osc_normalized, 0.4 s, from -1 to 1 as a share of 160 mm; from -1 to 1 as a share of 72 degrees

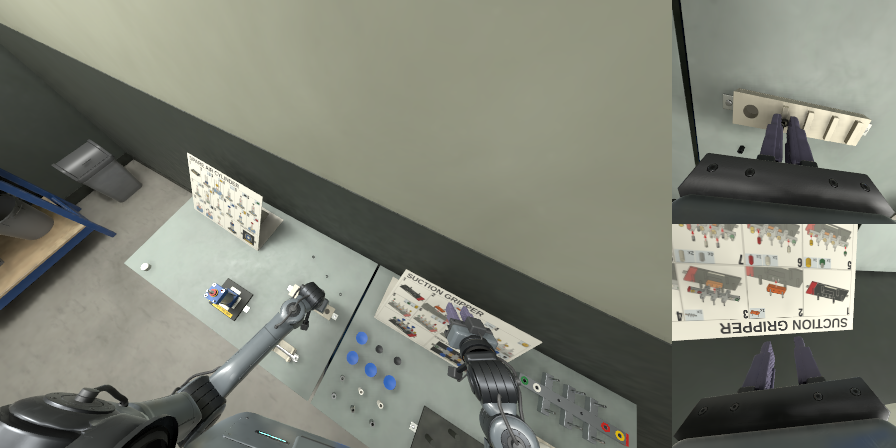R 364 -300 315, 71 0 -71, 0 100 -1, 30. L 302 118 45, 0 0 -100, 23 97 0, 11. Base. Head 15 64. Camera 220 16 992, 42 11 -90, 26 -97 0

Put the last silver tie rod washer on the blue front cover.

[0.000, 0.000, 0.000, 0.000, 0.000, 0.000, 0.37, -0.060, 0.225, 0.241, -0.001, -0.002, 0.326, 0.83, 0.000, 0.000, 0.000, 0.000, 0.000]
